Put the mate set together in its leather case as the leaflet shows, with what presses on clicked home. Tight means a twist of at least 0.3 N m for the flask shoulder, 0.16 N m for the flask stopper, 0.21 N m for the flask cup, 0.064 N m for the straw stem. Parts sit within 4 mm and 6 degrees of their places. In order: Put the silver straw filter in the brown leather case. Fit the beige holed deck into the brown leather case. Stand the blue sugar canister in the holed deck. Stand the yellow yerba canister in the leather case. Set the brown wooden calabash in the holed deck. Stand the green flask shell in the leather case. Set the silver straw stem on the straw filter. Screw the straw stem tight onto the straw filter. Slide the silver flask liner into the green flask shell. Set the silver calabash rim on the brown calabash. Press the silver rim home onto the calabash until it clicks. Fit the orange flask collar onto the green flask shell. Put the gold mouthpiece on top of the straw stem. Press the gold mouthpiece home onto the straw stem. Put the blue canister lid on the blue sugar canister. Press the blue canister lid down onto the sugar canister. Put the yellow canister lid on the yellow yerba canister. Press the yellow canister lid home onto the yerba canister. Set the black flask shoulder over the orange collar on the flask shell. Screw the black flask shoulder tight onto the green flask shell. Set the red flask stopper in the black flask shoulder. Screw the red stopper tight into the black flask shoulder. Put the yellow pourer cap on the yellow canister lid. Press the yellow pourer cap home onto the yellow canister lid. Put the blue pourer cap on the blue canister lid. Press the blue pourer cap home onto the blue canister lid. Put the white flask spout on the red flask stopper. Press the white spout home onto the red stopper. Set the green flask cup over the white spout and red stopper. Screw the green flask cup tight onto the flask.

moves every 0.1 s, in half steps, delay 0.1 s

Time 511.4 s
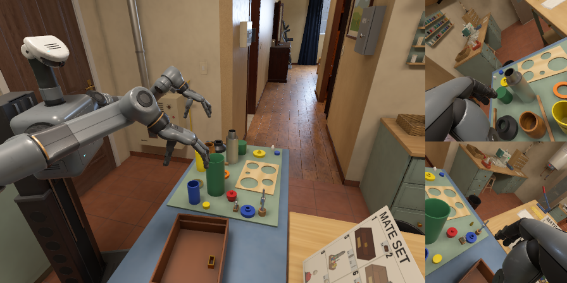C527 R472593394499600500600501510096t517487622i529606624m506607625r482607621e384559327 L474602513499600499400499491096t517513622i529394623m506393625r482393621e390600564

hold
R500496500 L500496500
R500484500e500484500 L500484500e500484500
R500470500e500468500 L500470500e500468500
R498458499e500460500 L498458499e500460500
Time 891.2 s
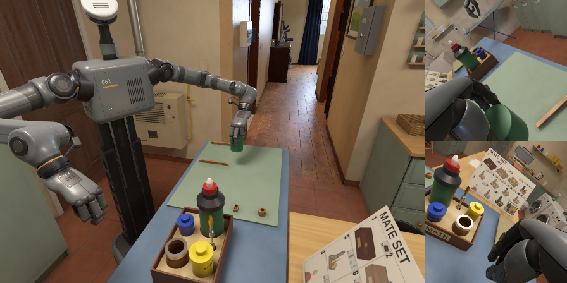C527 R418605353500600500589500455005t516536624i524558625m506558625r487540566e313556399 L519623487498600498543502590054t517489624i527419625m506418625r487458557e486574580

L470448387497512501500
L470450387497512501500
L470450387498512499500
L470448387498512499500t501479497m500510498r500499500
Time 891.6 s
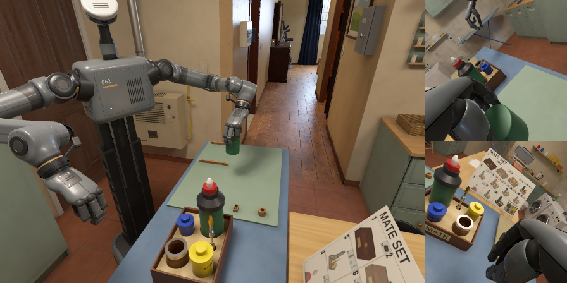C527 R418605353500600500589500455005t516536624i524558625m506558625r487540566e313556399 L512612462498600498551503586054t517489624i527419625m506418625r487458557e496576561

L470446387498512499500
L470446387497512501500
L469448389497510501500
L469448389498510499500
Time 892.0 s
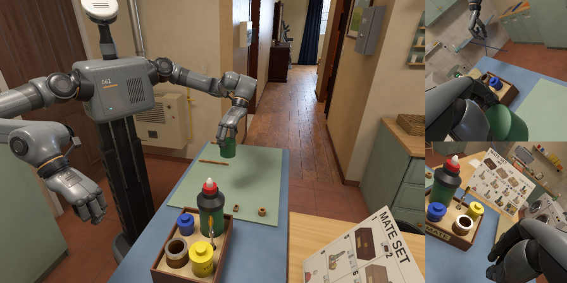C527 R418605353500600500589500455005t516536624i524558625m506558625r487540566e313556399 L505600437497600498559503581054t517489624i527419625m506418625r486457557e502575535

L470448387498512499500
L469448389498512499500
L469448389496512498500
L469450389496512498500
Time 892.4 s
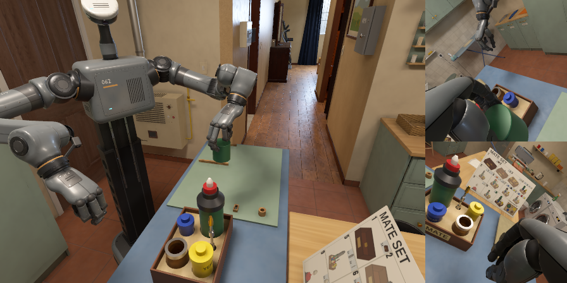C527 R419605353500600500589500455005t516536624i524558625m506558625r487540566e313556399 L499591415497600498565503576054t517489624i527419625m506418625r486457557e501570515

L470454392497512501500
L474466403497510501500
L479482416498508499500
L484498438498506499500
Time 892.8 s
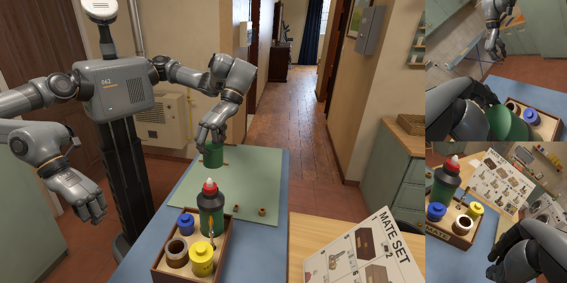C527 R418605353500600500589500455005t516536624i524558625m506558625r487540566e313556399 L491581389497600498573504569054t517489624i527419625m506418625r486457557e488554484

L492514465
L500520487
L504510500
L505502504498500499500
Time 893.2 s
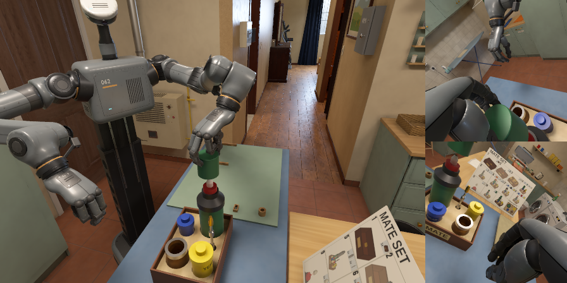C527 R418605353500600500589500455005t516536624i524558625m506558625r487540566e313556399 L489583382497600498574504567054t517489624i527419625m506418625r486457557e483552480

hold
L498500499
hold
L498500499
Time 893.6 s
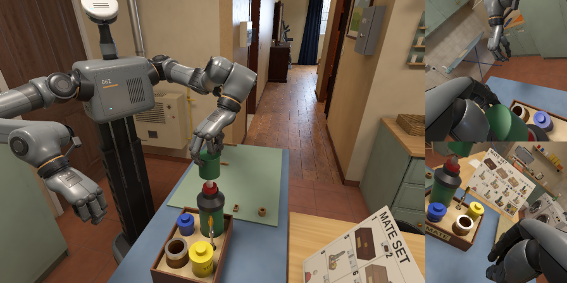C527 R418605353500600500589500455005t516536624i524558625m506558625r487540566e313556399 L490584383498600497574504567054t517489624i527419625m506418625r486457557e484553480

hold
L500498500
hold
hold
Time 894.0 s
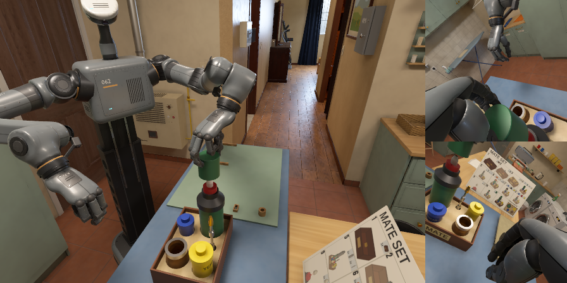C527 R419605353500600500589500455005t516536624i524558625m506558625r487540566e313556399 L490583382497600497574504567054t517489624i527419625m506418625r486457557e484552480

L498500499
L500502500
L501510503
L501520503
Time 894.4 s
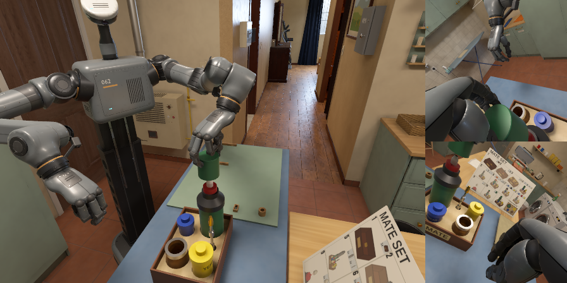C527 R418605353500600500589500455005t516536624i524558625m506558625r487540566e313556399 L490584382498600497574504567054t517489624i527419625m506418625r486457557e484553480

L499530502
L499536502
L500538500
L500540500
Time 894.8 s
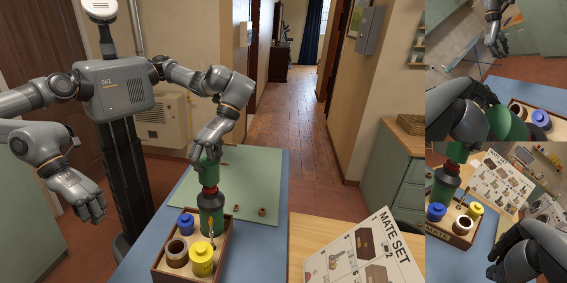C527 R418605353500600500589500455005t516536624i524558625m506558625r487540566e313556399 L490591383497600497574504567054t517489624i527419625m506418625r486457557e484557481

L500540500
L499538502
L499528502
L500516500
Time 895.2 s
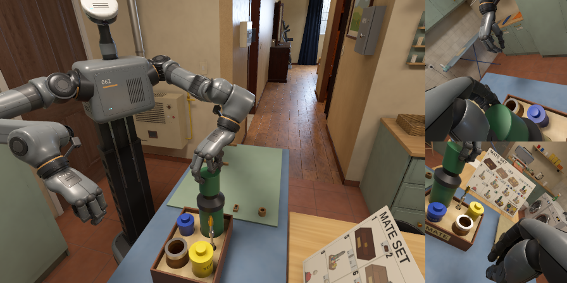C527 R418605353500600500589500455005t516536624i524558625m506558625r487540566e313556399 L489599383497600497574504567054t517489624i527419625m506418625r486457557e483561481

L500508500
hold
hold
L500502500498500499500
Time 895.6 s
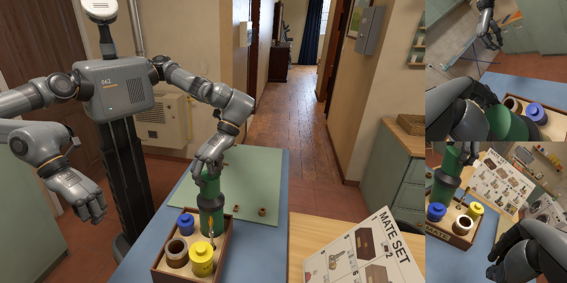C527 R418605353500600500589500455005t516536624i524558625m506558625r487540566e313556399 L489601383498600497574503567054t516489623i527419625m506418625r486457557e483561481

hold
hold
L499500502t501484498i499508499m500507499e505496502
L499498502t500495500i500503500m500503500
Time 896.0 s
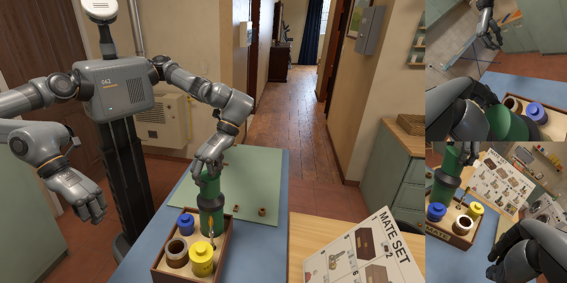C527 R418605353500600500589500455005t516536624i524558625m506558625r487540566e313556399 L489601383499600497574503567054t516489623i527419625m506418625r486457557e484561482

Lt500501500i500499500m500499500
Lt500501500i500499500m500499500
Lt500501500i500498500m500498500
L500496500t500502500i500498500m500498500
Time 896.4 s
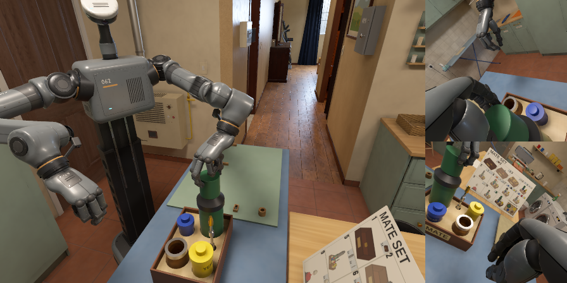C527 R418605353500600500589500455005t516536624i524558625m506558625r487540566e313556399 L489600383498600497574504567058t516491623i527417625m506416625r486457557e484561482

L500478500t501506500i501494500m500495500r500501501
L502456501t501509500i501491500m500491500r500501505
L503440503t500507500m500493500r500501505
R501496503 L505436504503496503500t500501500i500498500m500499500r500501505
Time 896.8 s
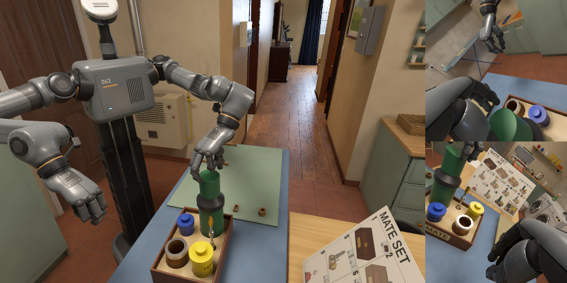C527 R418605353500600500589500455005t516536624i524558625m506558625r487540566e313556399 L490592383498600496574504567074t517499624i528408625m506407625r487458561e485557482

R506482505 L511454505510482516500t500504500i500496500m500496500r500501505
R518468508500496500500t500498500i500502500m500502500 L519478506517464530500t500509500i501490500m500491500r500501504
R546460521500480500500t500492500i501507500m500508500 L526502510521452540500t500513498i501487498m500486499r500501503
R575458532500462500500t500487500i501512500m500513500 L532522512523446546500
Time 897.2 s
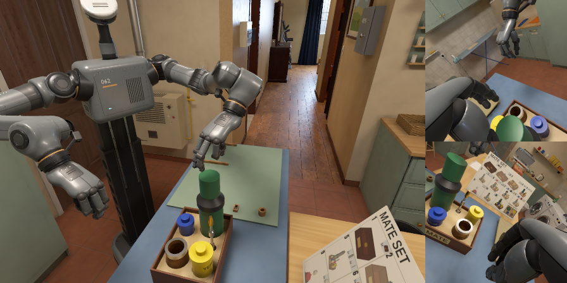C527 R423599356501600500592499461011t516533624i525560625m506560625r487540566e317557397 L492586385478597505554508584093t516508623i529397624m506398625r487459566e485554481

R598462540499450502500t500484500i502516500m500516500 L535534514525444547500
R613470547499444502500t500483500i502517500m500517500 L536538517524446548500m500498500
R617474551500444500500t500482500i502517500m500517500 L536538518514446550500e530552551
R615474552500444500500t500482500i502517500m500517500 L532540521504444550500
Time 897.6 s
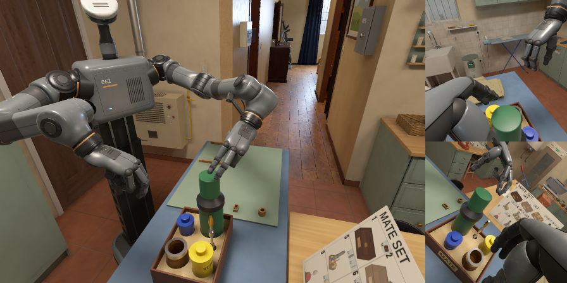C527 R447592365500600500600500501052t516513624i527581625m506582625r487540566e339562389 L499593388442581503512505599096t517512622i529398625m506393624r487460566e489562487

R615474552500444500500 L529540524497444551500
R615474552499444497500 L526540525491444553500
R614476549499444497500 L523548522489444552500
R607482544500444500500 L518554519488446550500
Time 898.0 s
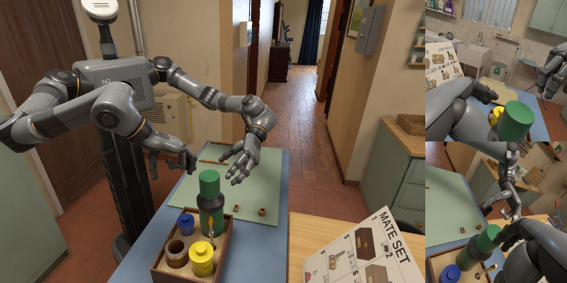C527 R472586376500600500590500543075t516501624i528593625m506593625r487540566e370560389 L504602391420552470467505594096t517512622i529398625m506393624r487460566e492583507

R595494539500450500500 L513562515492458538500
R577508533498458499500 L508568510496474524500
R547522522498476499500 L505572504497488512500
R521528507 L502578501
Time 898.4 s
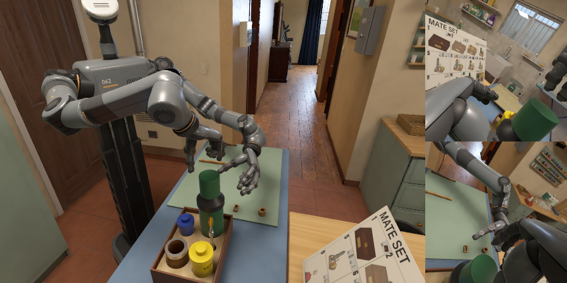C527 R490587384500600500573500569076t516500624i528593625m506593625r487540566e395554399 L507616394420534450446499584096t517512622i529398625m506393624r487460566e486595515

R505518498 L498582499
L496584498
L498570499
L502548501500500500500
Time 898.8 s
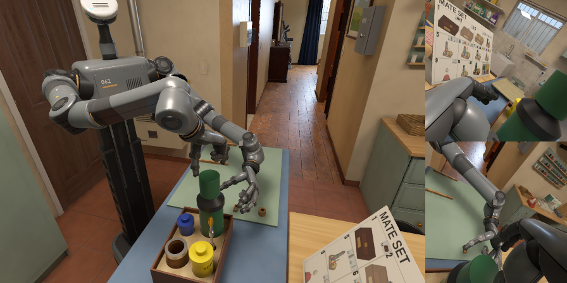C527 R490590383500600500573500568076t516500624i528593625m506593625r487540566e395555400 L507633393420534450446500584096t517512622i529398625m506393624r487460567e482596508

L501526503
R502500501 L501506503
hold
L500500500
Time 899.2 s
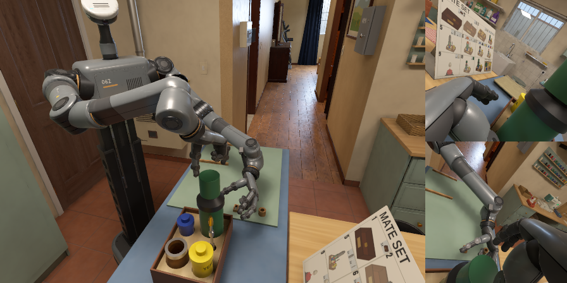C527 R491590383500600500573500568076t516500624i528593625m506593625r487540566e396555400 L507637394420533450446499584096t517512622i529398625m506393624r487460566e481596506

hold
hold
R498500499 L498498499
hold
hold
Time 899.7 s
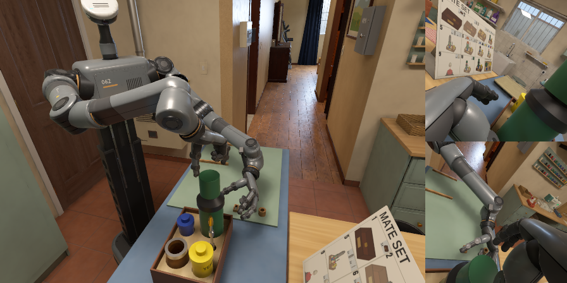C527 R491590383500600500573500568076t516500624i528593625m506593625r487540566e395555400 L507637393420534450446499584096t517512622i529398625m506393624r487460567e481596506

L500500500
hold
hold
R498516499 L476502485t500489502i500502500m500505500e497502503
R496534498i500498500m500498500 L451504471t500488502i500503500
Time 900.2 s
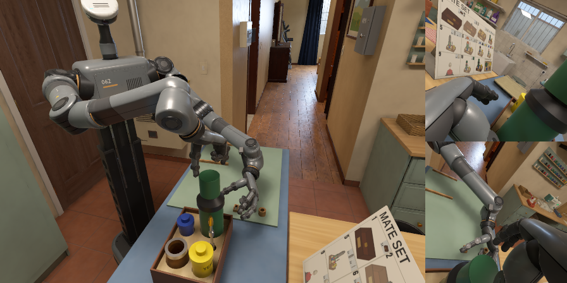C527 R491591383500600500573500568076t516500624i528593625m506593625r487540566e395555400 L505637392420533450446499584096t517510622i528400625m506394624r487460567e481596506

R496542498t500503500i500495500m500495500 L441504465501498498500i500503499m500506500
R496540498 L440500462t500493500m500506500
R498528499i500495500m500495500 L452500470500500500500t500494500m500506500
R500516500t500503500i500495500m500495500 L470500480t500494500i500503499m500506500
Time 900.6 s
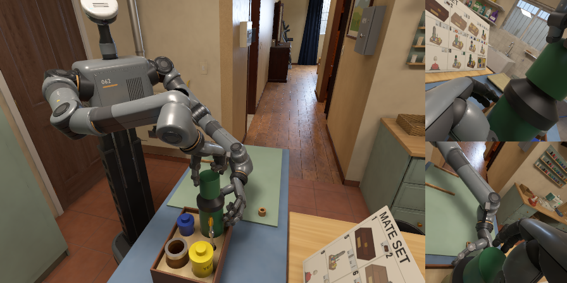C527 R490599383500600500573500568069t516503624i527588625m506588625r487540566e394559400 L494637385421534449446499584080t517499623i528403625m506401624r487460567e478599506

Ri500495500m500495500 L487500490t500493500i499506500m500506500
Rt500503500i500495500m500495500 Lt500499500i499506500m500505500
Rt500503500i500495500m500495500 Lt500499500i500501500m500505500
R498500499501506498500i500495500m500495500 Lt500494500i500503500m500502500
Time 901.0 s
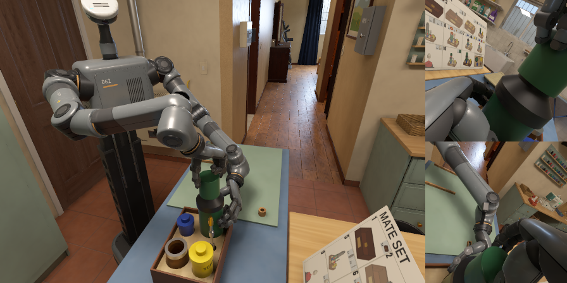C527 R490600383500600500573500568060t517506624i527582625m506582625r487540566e394560400 L491637383421534449446499584073t516497623i528407624m506407624r487460566e477599505

R496500498500540500500t500499500i500499500m500499500e452518474 Lt501487500i500506501m500503500r500500498
R493500497500576500500t501504500i500498500m500498499 Lt501481500i499509501m500506500r500500497
R494500499500592500500t501511500i500496500m500495499r500500497 Lt501481500i499510501m500507500r500500497
R495502502501596498500t501516499i499493499m500491498 Li499511501m500509500r500500497
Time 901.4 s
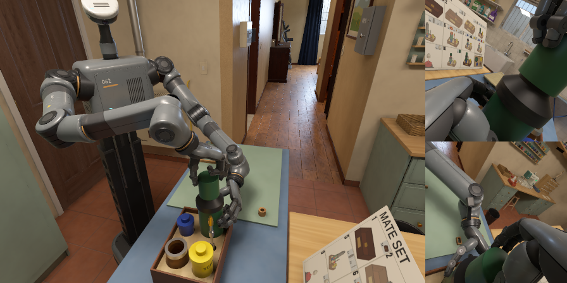C527 R489600383500600499596500527056t517508624i526579625m506581625r487541566e381565394 L491637383421534450446499584071t517495623i528407624m506407624r487460564e477599505

R500502504501598498500t501514499r500500497 Lr500500497
R503502503500602500500t501515499i499491499m500488498r500500497 Lm500508500r500500497
R505502504500602500500r500500497 L502502501r500500497
R503502503500602500500r500500497 L502504501
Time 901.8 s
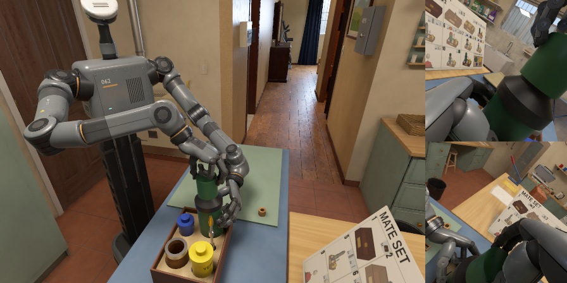C527 R489600383500600500588500453054t516509624i526578625m506581625r487541561e378569394 L491637383421534450446500584071t516496624i528408625m506409625r487460560e477599505

R502502501500604500500r500500497 Li499509500r500499498
R504502502500604500500t501513499i499493499m500490498e571500537
R504502500499604502500t500506500i500497500m500495500r500501500 L501506498
R503502497501602503500t500499500i500501500m500501500r500500502 Li499508500m500506499r500499498
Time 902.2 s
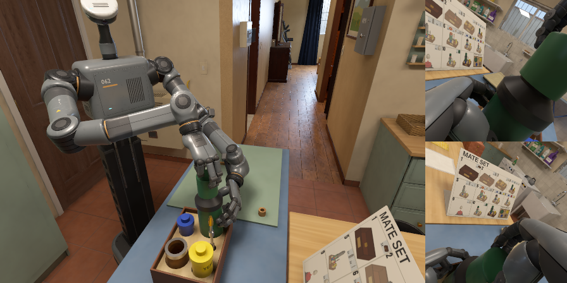C527 R490600383501600501538500408054t516509624i526578625m506581625r487541559e388570399 L491637384421534450446500584071t516496623i528409625m506409625r487459558e477599505

R501500498499572502500t500499500
Rt500498500i500501500m500501500
R496500500499474502500t500498500i500501500m500501500
R494500504501424503500t500496500i500503500m500503500e435504451
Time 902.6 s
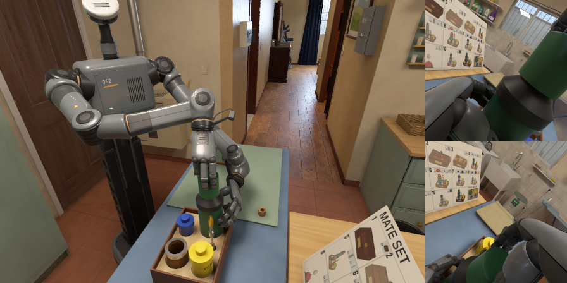C527 R491600383501600500507500400059t516507624i527582625m506584625r487541561e398569406 L492637384421534449446500584071t516496624i528408624m506409624r487458556e477599505

R494500504502396501500t500491500i501513500m500510500r500500503 Lt502480499r500499500
R495500502502390501500t501493499i501513499m500509499r500500504
R496500500500390500500t501497500i501509499m500506499r500500504
R498500499500388500500i500501500m500499500r500500504
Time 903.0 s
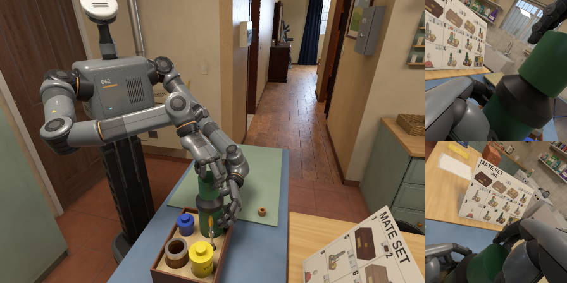C527 R489600384500600500577500436078t517500623i528596624m506593624r487540564e381570395 L491638384421534449446500584071t517495624i528407624m506408624r486457556e477599505

R500500496500392500500t500506500i499494500m500495500r500500502
R499500493503398499500t500504500
R499500493503400499500t500504500i499495500m500495500
R501500494503400499500t500504500i499494500m500495500
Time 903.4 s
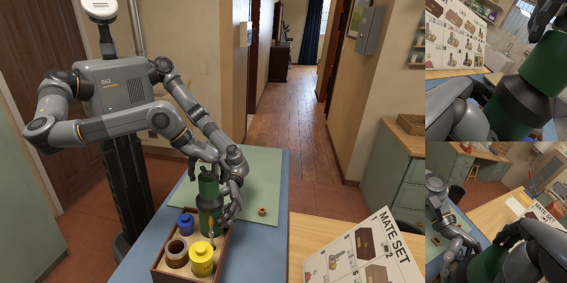C527 R489601383500600499599500511068t517504624i527590624m506588625r487540566e378566393 L491638384421534449446500584071t517495624i528407624m506408624r486457556e477599505

R503498497503406499500i499494500m500495500
R504498500500422500500t500504500i499494500m500501500
R503498499498434499500t500504500i499495500m500502500
R503498499500440500500t500504500i499495500m500502500
